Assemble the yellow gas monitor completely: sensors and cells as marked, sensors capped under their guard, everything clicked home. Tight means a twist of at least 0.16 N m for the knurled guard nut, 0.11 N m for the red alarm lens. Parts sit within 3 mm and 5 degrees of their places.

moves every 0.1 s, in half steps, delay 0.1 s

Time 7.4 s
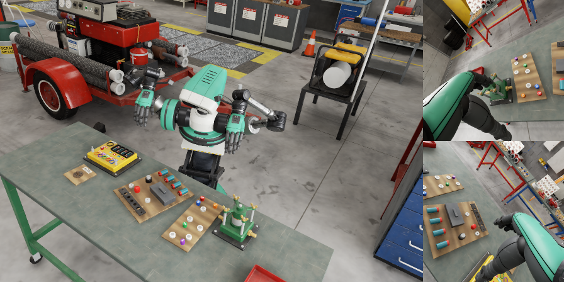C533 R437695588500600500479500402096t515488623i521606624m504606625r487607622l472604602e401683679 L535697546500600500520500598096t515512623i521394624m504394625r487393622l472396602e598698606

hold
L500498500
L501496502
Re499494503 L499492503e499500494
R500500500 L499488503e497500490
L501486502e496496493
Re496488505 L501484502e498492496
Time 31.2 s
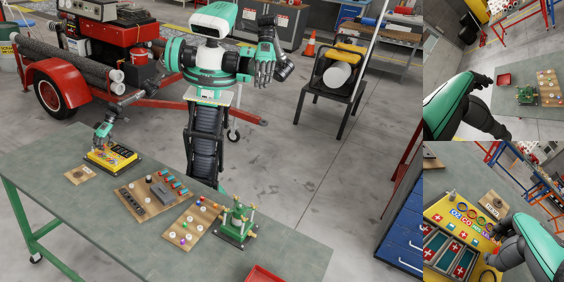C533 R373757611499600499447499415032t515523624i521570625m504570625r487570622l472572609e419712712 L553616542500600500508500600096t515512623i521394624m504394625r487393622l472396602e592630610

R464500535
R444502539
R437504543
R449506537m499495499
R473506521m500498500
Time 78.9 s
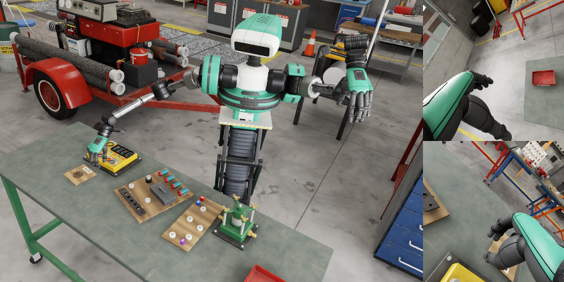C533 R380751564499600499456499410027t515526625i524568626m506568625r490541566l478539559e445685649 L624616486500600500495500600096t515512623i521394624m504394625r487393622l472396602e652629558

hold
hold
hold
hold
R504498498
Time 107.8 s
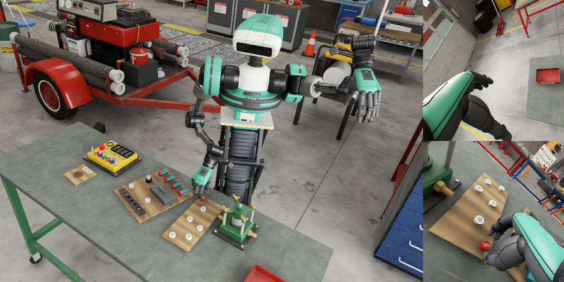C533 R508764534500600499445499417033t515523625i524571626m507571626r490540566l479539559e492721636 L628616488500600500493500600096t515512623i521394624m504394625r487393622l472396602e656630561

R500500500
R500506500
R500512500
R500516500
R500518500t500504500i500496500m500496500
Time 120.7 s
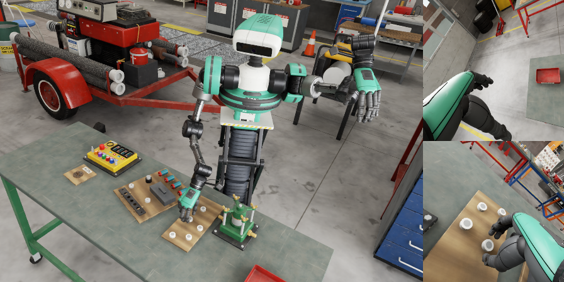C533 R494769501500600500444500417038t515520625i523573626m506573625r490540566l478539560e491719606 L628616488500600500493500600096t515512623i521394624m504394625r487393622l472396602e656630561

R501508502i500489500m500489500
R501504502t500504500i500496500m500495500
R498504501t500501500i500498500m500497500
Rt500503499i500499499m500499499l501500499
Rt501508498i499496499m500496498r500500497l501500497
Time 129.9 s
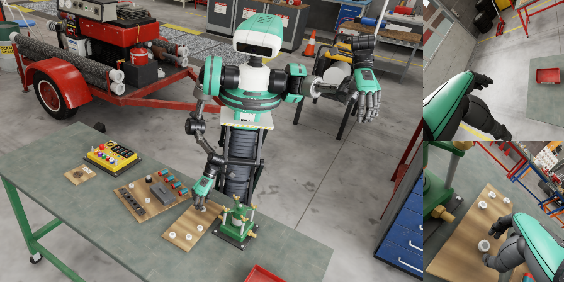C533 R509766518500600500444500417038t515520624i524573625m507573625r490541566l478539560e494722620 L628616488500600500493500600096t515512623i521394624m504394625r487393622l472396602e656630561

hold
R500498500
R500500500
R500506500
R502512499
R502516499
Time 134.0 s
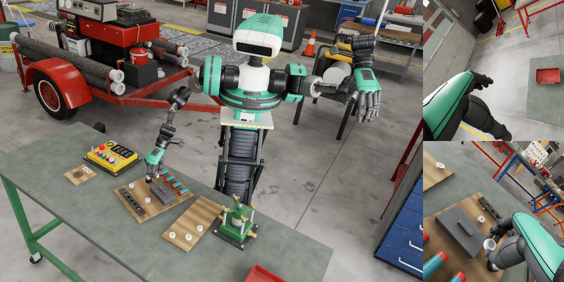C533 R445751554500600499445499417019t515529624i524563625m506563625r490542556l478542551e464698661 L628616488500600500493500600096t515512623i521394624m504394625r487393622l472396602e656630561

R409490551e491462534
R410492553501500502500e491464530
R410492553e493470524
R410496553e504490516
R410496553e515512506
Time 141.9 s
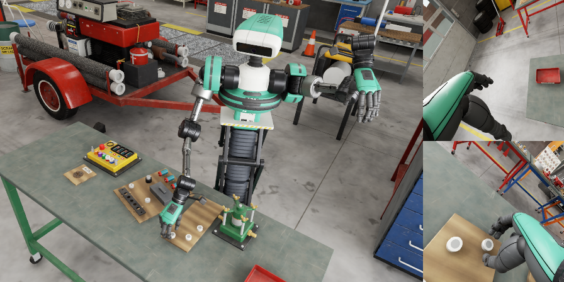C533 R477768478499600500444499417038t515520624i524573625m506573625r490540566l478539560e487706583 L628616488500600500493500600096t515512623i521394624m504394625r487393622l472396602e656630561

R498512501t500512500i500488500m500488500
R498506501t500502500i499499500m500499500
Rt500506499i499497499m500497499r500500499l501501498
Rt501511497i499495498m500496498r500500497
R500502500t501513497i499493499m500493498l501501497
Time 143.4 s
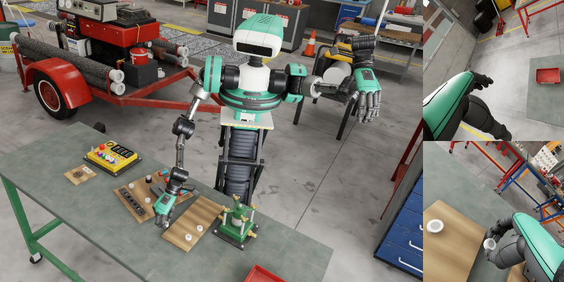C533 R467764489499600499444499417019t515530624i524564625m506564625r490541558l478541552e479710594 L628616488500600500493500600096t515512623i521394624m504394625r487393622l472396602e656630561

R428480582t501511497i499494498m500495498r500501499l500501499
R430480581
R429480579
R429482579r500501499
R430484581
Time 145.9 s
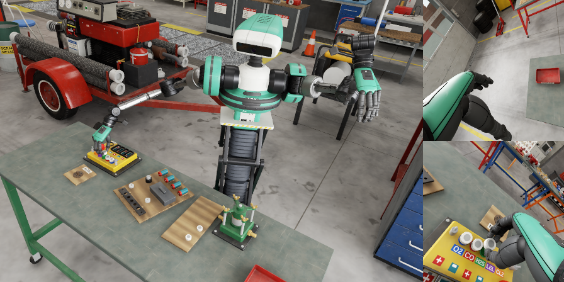C533 R374753594500600499445499417019t515530624i524564625m506564625r490543556l478542551e454686661 L628616488500600500493500600096t515512623i521394624m504394625r487393622l472396602e656630561

R493514508
hold
R500500500
hold
hold
R502504499
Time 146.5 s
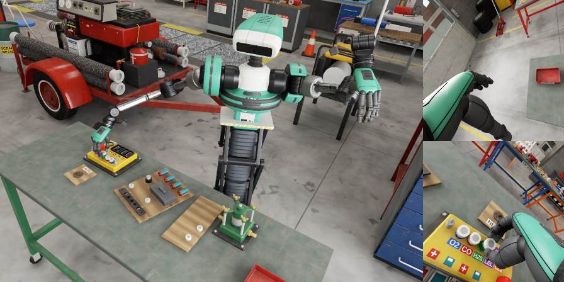C533 R373755595500600499445499417019t516530624i523564625m506564625r490543556l478542551e454687660 L628616488500600500493500600096t515512623i521394624m504394625r487393622l472396602e656630561

R503510496
R502512499
R500510500
R500510500
R500510500
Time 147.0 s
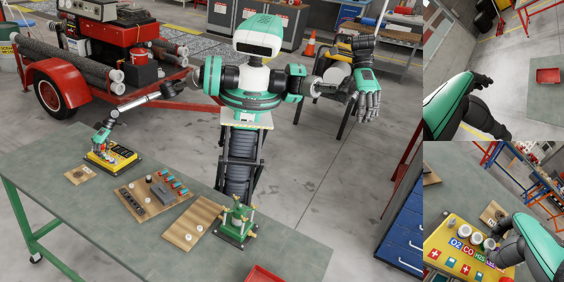C533 R373757595500600499445499417019t516530624i523564625m506564625r490543556l478542551e454688659 L628616488500600500493500600096t515512623i521394624m504394625r487393622l472396602e656630561

R500508500
R500508500
hold
hold
R501498502t500508498i500495499m500497499
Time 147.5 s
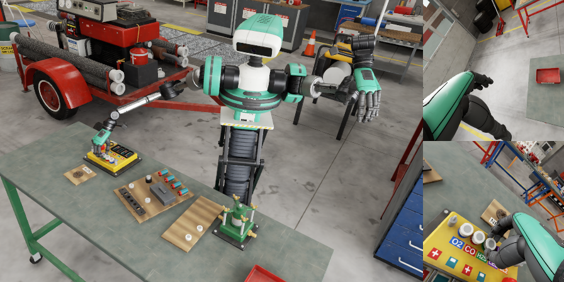C533 R373759595499600499445499417019t516530624i523564625m506564625r490543556l478542551e454689658 L628616488500600500493500600096t515512623i521394624m504394625r487393622l472396602e656630561

Rt500503500i500498500m500499500
R500498500t500499500i500501500m500501500
Rt500499500m500501500
R500498500t500498500i500502500m500502500
Rt500498500i500503500m500503500
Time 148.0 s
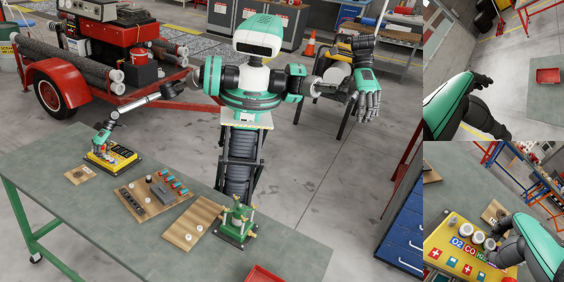C533 R373759595499600499445499417023t516528624i523566625m507565625r490543556l478542551e454689659 L628616488500600500493500600096t515512623i521394624m504394625r487393622l472396602e656630561

R500496500t500494500i500506500m500506500r500499501l500499501
R500494500t500498500i500502500m500502500r500497503l500500503e495490503
R500484500t500494500i500505500m500505500r500498506l500499504
R503472496r500499504l501497504
R517466482t499496500r500500503l501498505
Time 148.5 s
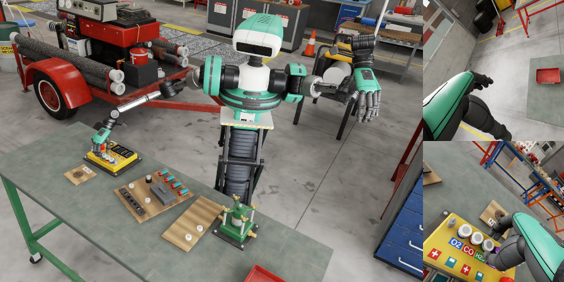C533 R373755594499600499445499417035t516522624i523572625m507572625r490540561l478540555e454686660 L628616488500600500493500600096t515512623i521394624m504394625r487393622l472396602e656629561

R536464462499502498500m500502500r500500502
R555472443r500500502e516512512
R570482428500502500500r500500502l500500502e518522504
R576492422r500500502
R577494420500502500500r500500502
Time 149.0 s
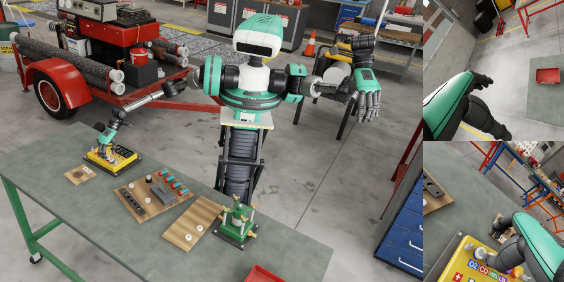C533 R389749579499600499444499417038t515520624i523573625m507573625r490540564l478539559e457688663 L628616488500600500493500600096t515512623i521394624m504394625r487393622l472396602e656629561

R578500421r500500502
R578502421499502498500
R576502422
R576502422500502500500
R578504421500502500500
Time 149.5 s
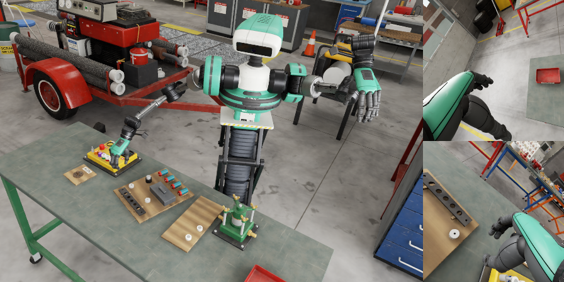C533 R409750559500600499442499418039t515520624i523573625m507573625r490540566l478539560e457694657 L628616488500600500493500600096t515512623i521394624m504394625r487393622l472396602e656629561

R578506421
R578508421499502498500
R578508421e497526445
R578508421500502500500e500526441
R576508422
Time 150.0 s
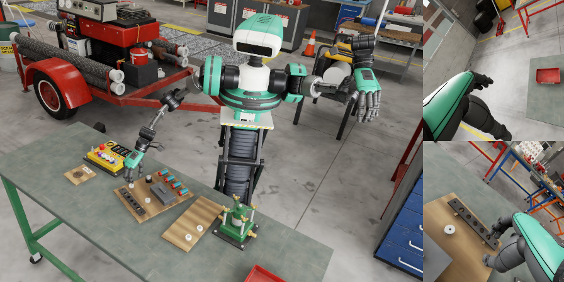C533 R430752538500600500440499420039t515520624i523573625m507573625r490540566l478539560e457701643 L628616488500600500493500600096t515512623i521394624m504394625r487393622l472396602e656630561

R578508421
R578510421499502498500
R578510421
R578510421500502500500
R579512423
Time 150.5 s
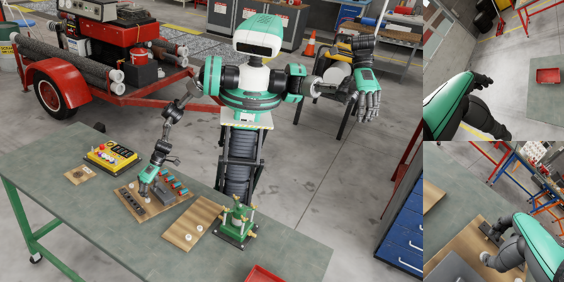C533 R451754518500600500439500421039t515520624i523573625m507573625r490540566l478539560e464709623 L628616488500600500493500600096t515512623i521394624m504394625r487393622l472396602e656630561

R577512424
R577512424498502501500
R579514423
R579516423
R577516424499502498500
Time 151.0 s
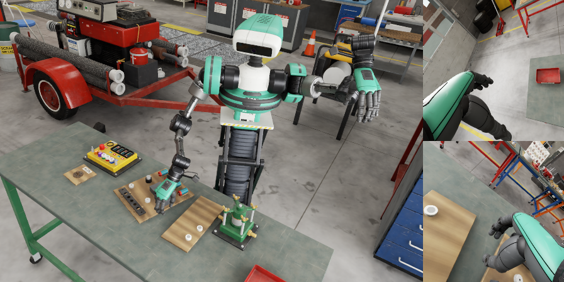C533 R472758497499600500438499422039t515520624i523573625m507573625r490540566l478539560e478713602 L628616488500600500493500600096t515512623i521394624m504394625r487393622l472396602e656630561

R577516424
R575516425
R567516434498502501500e547474431
R556518447e537470442
R538518461e529476457
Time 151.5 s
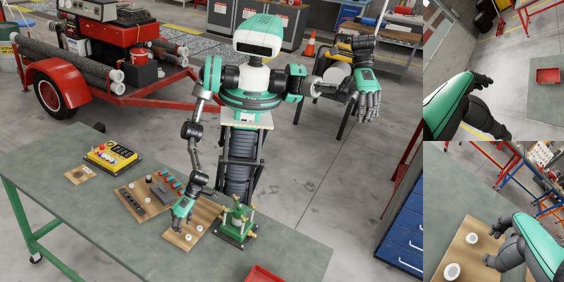C533 R491763479500600500436499423039t515520624i523573625m507573625r490540566l478539560e492708583 L628616488500600500493500600096t515512623i521394624m504394625r487393622l472396602e656629561

R523514476
R510508490
R504502498
hold
hold
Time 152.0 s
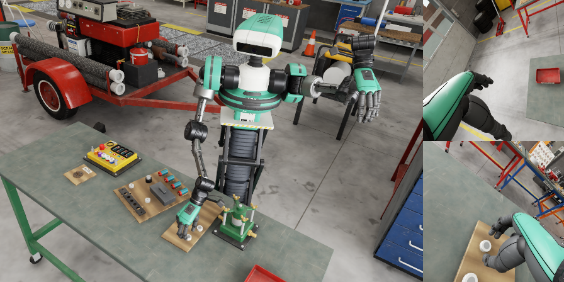C533 R494765476500600499436499423039t515520624i523573625m507573625r490540566l478539560e495706579 L628616488500600500493500600096t515512623i521394624m504394625r487393622l472396602e656629561

hold
hold
R498500501
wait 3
R500506500
R502514499
R502518499
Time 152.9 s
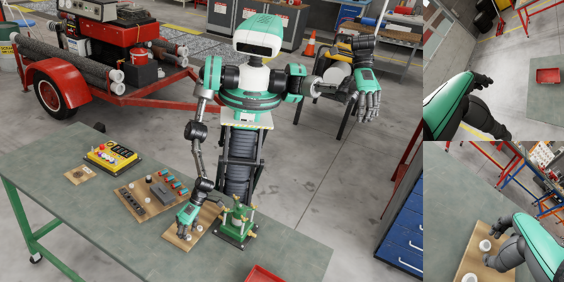C533 R494766476500600499436499423039t515520624i523573625m507573625r490540566l478539560e495706579 L628616488500600500493500600096t515512623i521394624m504394625r487393622l472396602e656629561

R502518499501500502500t500503500i500497500m500498500
R502514499t500509500i500492500m500492500
R503512501t500512500i500488500m500489500
Rt500502500i500499500m500499500
Rt501507498i500497499m500498499r500500499l501500499
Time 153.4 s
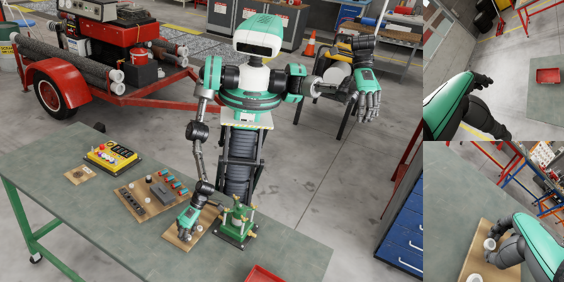C533 R494770475499600500436499423023t514528625i524564626m507565625r490540566l478539560e497705578 L628616488500600500493500600096t515512623i521394624m504394625r487393622l472396602e656629561

R498504501t501512497i499495498m499496498r500500497l501500497
Rt501514496i499492498m499493498
Rt501512497r500500497
Rm500496499r500500497l501500497
R498500501
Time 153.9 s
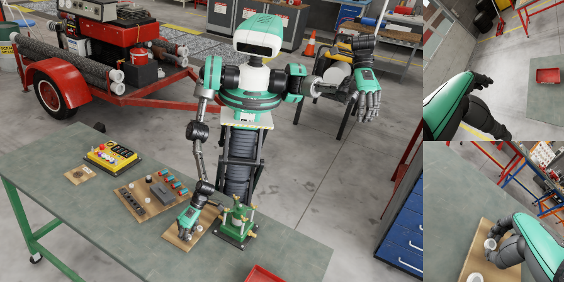C533 R494770476499600500436499423019t515530624i523564625m506564624r491540562l479539556e497705578 L628616488500600500493500600096t515512623i521394624m504394625r487393622l472396602e656630561

R493492504r500500497
R488482511r500500497l500500498
R473476526
R456476544
R439478560499498498500r499501498l500501498
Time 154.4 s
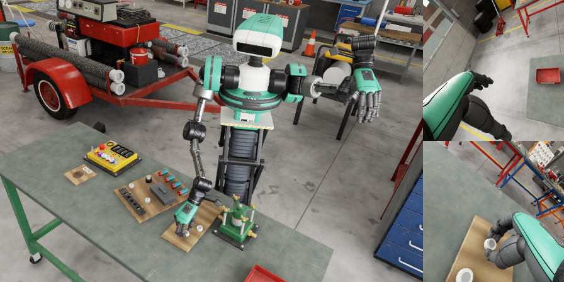C533 R488766481499600500436499423019t515530624i523564625m506565624r491540558l479539553e491709585 L628616487500600500493500600096t515512623i521394624m504394625r487393622l472396602e656629561

R429478570
R424480573502498499500
R424482573
R425482572500498500500r500502499l500501499
R426482574e437490577
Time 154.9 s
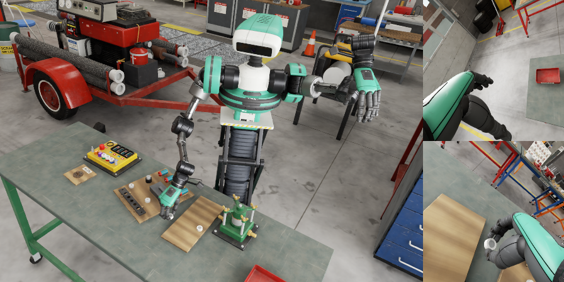C533 R469761500500600499438499422019t515530624i523564625m506565624r490541557l479541552e475713605 L628616488500600500493500600096t515512623i521394624m504394625r487393622l472396602e656629561

R425484575
R425486575502498499500
R425486575
R424486573
R424486573500498500500
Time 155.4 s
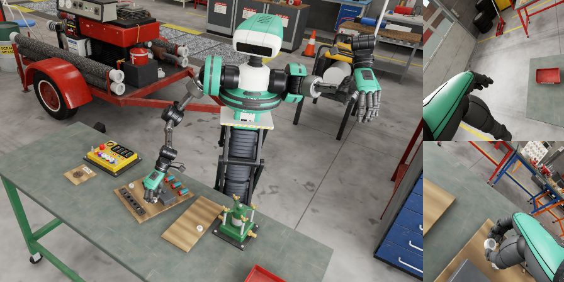C533 R449757520500600499439499421019t515530624i523564625m506565624r490542556l478541551e460706626 L628616488500600500493500600096t515512623i521394624m504394625r487393622l472396602e656629561

R425488575
R425488575
R425488575
R423488576501498502500
R423488576
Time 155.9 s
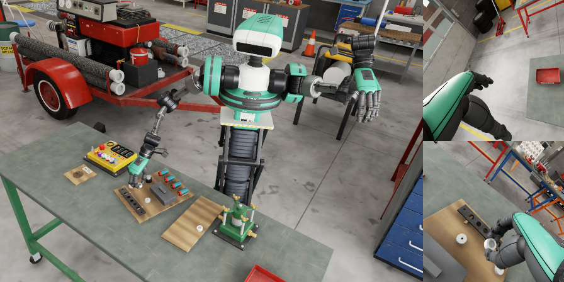C533 R428754539500600499440499420019t515530624i523564625m506565624r490542556l478541551e453696644 L628616488500600500493500600096t515512623i521394624m504394625r487393622l472396602e656630561

R425490575500498500500
R425490575
R425492577502498499500
R425492577
R425492575
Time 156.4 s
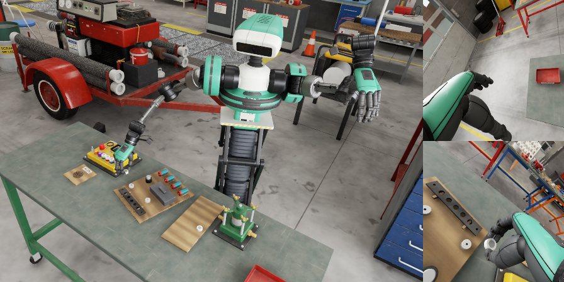C533 R408751559500600499442500418019t515530624i523564625m506565624r490542556l478541551e453688657 L628616488500600500493500600096t515512623i521394624m504394625r487393622l472396602e656630561

R423492576501498502500
R425494575e511496521
R425496575e512504514
R427498576500498500500
R425500577
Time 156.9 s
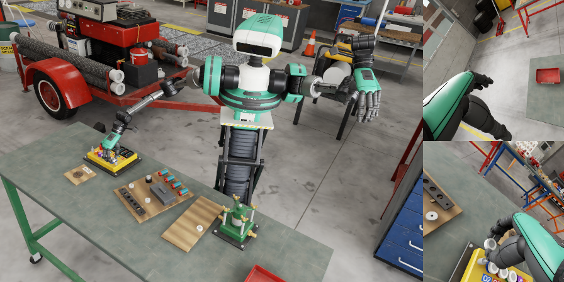C533 R388750579500600499443499418019t515530624i523564625m506565624r490542556l478541551e455685663 L628616488500600500493500600096t515512623i521394624m504394625r487393622l472396602e656630561

R425502575
R426506574
R435510565500498500500
R449516553
R464518535501498502500
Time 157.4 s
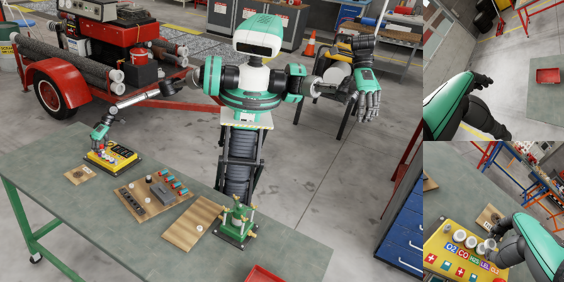C533 R370752596500600499444499417019t515530624i523564625m506565624r490542556l478541551e452686659 L628616488500600500493500600096t515512623i521394624m504394625r487393622l472396602e656630561

R481520519
R491512509t500511497r500501500l500501500
R497504504
hold
hold
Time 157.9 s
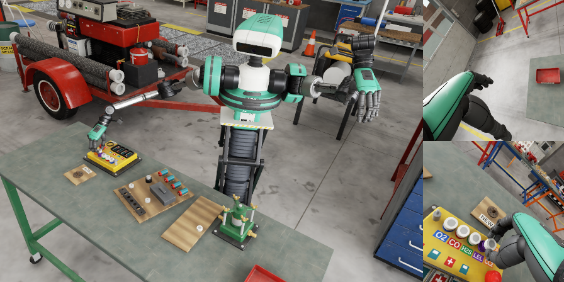C533 R367755599500600499445499417019t514531624i523564625m506565625r490543556l478542551e451686656 L628616488500600500493500600096t515512623i521394624m504394625r487393622l472396602e656630561

hold
R504506498
R504512495
R503512496
R502510499
R500510500
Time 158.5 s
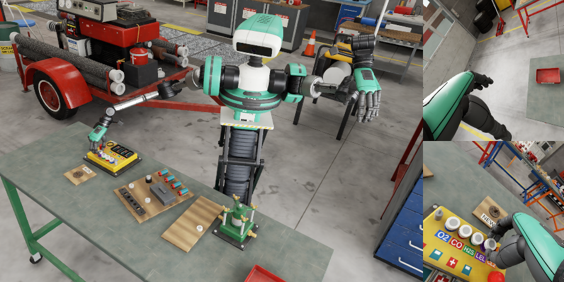C533 R367757599500600499445499417019t514531624i523564625m506565625r490543556l478542551e452687656 L628616488500600500493500600096t515512623i521394624m504394625r487393622l472396602e656630561

R501510502
R500508500
R500508500
hold
hold
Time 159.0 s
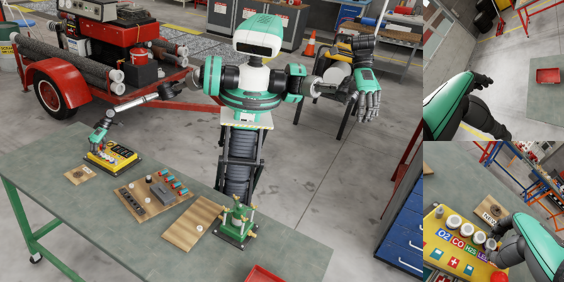C533 R367759599500600499445499417019t514531624i523564625m506565625r490543556l478542551e452688655 L628616488500600500493500600096t515512623i521394624m504394625r487393622l472396602e656630561

hold
R500500500t501508498i499496499m500496499
Rt500503500i500499500m500499500
R500498500t500499500i500501500m500501500
Rt500499500i500501500m500501500
Rt500498500i500502500m500502500
Rt500498500i500503500m500503500
R500498500t500494500i500505500m500505500r500499501l500499501
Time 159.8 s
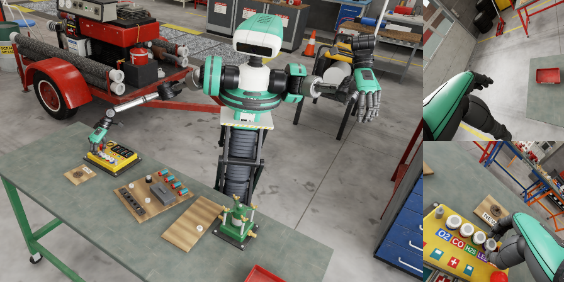C533 R367759599500600499445499417023t514528624i523566625m506567625r490543556l478542551e452688655 L628616488500600500493500600096t515512623i521394624m504394625r487393622l472396602e656630561

R500494500t501497500i500502500m500502500r500500503l500500503
R500484500t501494500i500505500m500505500r500499504l500499504
R503474496r500497504l501498506
R520470482500498500500r500498506
R543474466500496500500l500499502
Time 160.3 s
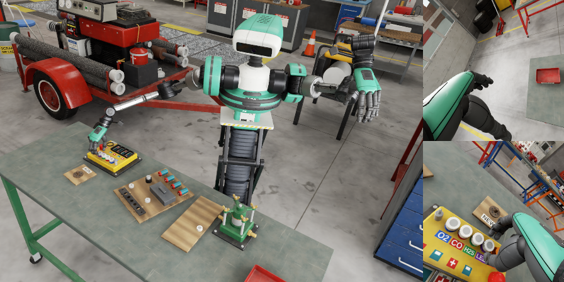C533 R367756598500600499445499417035t514522624i523572625m506572625r490541560l478541555e452687656 L628616488500600500493500600096t515512623i521394624m504394625r487393622l472396602e656630561

R564482450500494500500l500500502e513490532
R576488439500492500500r500500502e513494525
R582494433499490498500e523518513
R581498431499490498500e521524505
R582502433500492500500r500500501l501499501e514518501
